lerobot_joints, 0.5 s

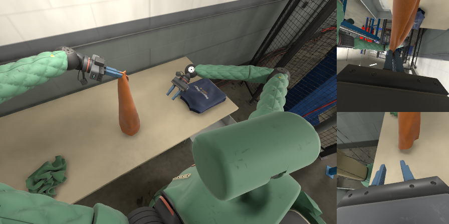R joints 79 74 -92 119 134 -54 -74, 606 -255 1056, -12 81 -58, 99 15 0, 40. L joints 127 41 -126 107 1 56 -90, 673 28 1317, -35 -81 -47, 92 -40 -1, 4. Torso joints 751. Base. Camera 118 198 1828, 42 -39 -82, -58 -81 9
{"right_j1.pos": 79.2, "right_j2.pos": 73.7, "right_j3.pos": -91.5, "right_j4.pos": 119.2, "right_j5.pos": 134.0, "right_j6.pos": -54.1, "right_j7.pos": -74.4, "right_grip.pos": 37, "left_j1.pos": 127.3, "left_j2.pos": 40.7, "left_j3.pos": -125.7, "left_j4.pos": 107.3, "left_j5.pos": 0.7, "left_j6.pos": 55.6, "left_j7.pos": -90.5, "left_grip.pos": 4, "t1.pos": 750.5, "forward.pos": 0.0, "left.pos": 0.0, "turn_left.pos": 0.0}

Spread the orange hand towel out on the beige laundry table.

{"right_j1.pos": 79.2, "right_j2.pos": 73.7, "right_j3.pos": -91.5, "right_j4.pos": 119.2, "right_j5.pos": 134.0, "right_j6.pos": -54.1, "right_j7.pos": -74.4, "right_grip.pos": 37, "left_j1.pos": 127.2, "left_j2.pos": 40.7, "left_j3.pos": -125.6, "left_j4.pos": 107.2, "left_j5.pos": 0.7, "left_j6.pos": 55.8, "left_j7.pos": -90.6, "left_grip.pos": 0, "t1.pos": 750.6, "forward.pos": 0.0, "left.pos": 0.0, "turn_left.pos": 0.0}
